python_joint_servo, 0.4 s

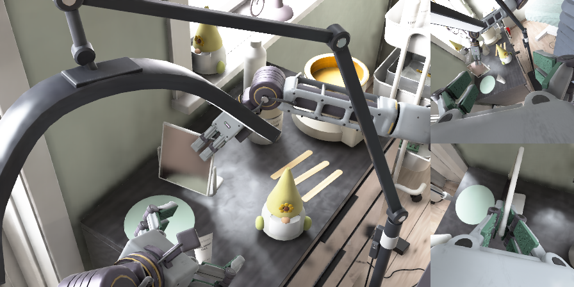R joints 45 31 -39 76 -126 61 19, 777 -204 138, 52 33 -79, 14 -94 -30, 8. L joints 26 27 5 119 -86 104 -51, 486 174 402, 8 -85 -51, -98 4 -22, 112. Torso joints 393. Camera 161 559 1064, 44 -58 -68, -80 -59 -2
right.servo_j([0.784, 0.538, -0.684, 1.319, -2.207, 1.072, 0.337])
right.gripper.move(0.008)
left.servo_j([0.450, 0.464, 0.088, 2.077, -1.508, 1.810, -0.882])
left.gripper.move(0.112)
torso.move(0.393)

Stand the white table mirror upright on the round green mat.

right.servo_j([0.805, 0.564, -0.672, 1.332, -2.186, 1.103, 0.327])
right.gripper.move(0.000)
left.servo_j([0.449, 0.464, 0.090, 2.078, -1.507, 1.810, -0.881])
